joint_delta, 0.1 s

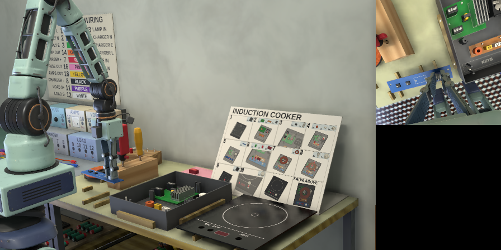R joints -12 16 -7 141 5 24 6, 330 30 102, 0 0 -100, -9 -100 0, 15. Torso joints 378. Base. Camera -723 -1324 613, 71 67 -21, 67 -74 -7

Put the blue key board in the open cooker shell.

R583490488513494499401493
